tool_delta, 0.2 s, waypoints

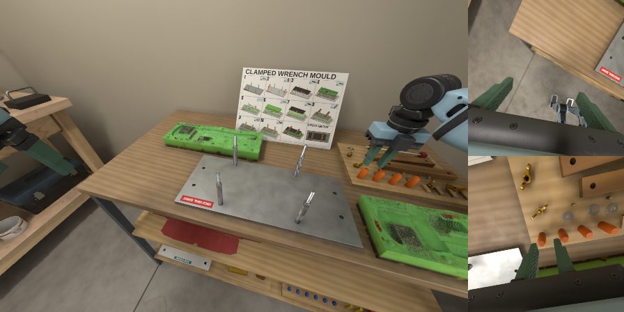R 432 323 355, 0 100 0, 97 0 -23, 28. L -363 193 199, -1 98 21, 100 1 1, 110. Base. Head 0 40. Camera 410, 0 64 76, 100 0 0

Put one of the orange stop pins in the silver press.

R498497503500500500500 L500500500
